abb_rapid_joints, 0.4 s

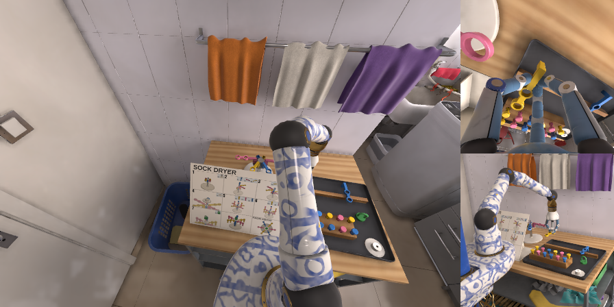R joints -20 54 -48 90 47 58 49, 567 -101 106, 0 1 -100, -3 -100 -1, 6, tips 0 -19 146, 6 4 146, -5 4 146. Torso joints 594. Base. Camera 18 164 797, 66 11 -74, 17 -99 0
MoveAbsJ [-19.7,54.3,-48.3,90.0,46.5,57.7,48.5], vmax, fine, tool0;
g_MoveTo 5.6;
Set_thumb [0.0,-18.9,146.0];
Set_index [5.9,3.9,145.8];
Set_middle [-5.2,3.8,145.7];
Set_torso [594.1];
Set_base [0.0,0.0,0.0];

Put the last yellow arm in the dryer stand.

MoveAbsJ [-20.5,49.5,-47.0,85.0,38.9,62.6,37.2], vmax, fine, tool0;
g_MoveTo 4.2;
Set_thumb [0.0,-4.0,138.4];
Set_index [-10.3,-6.6,133.6];
Set_middle [10.9,-6.9,133.6];
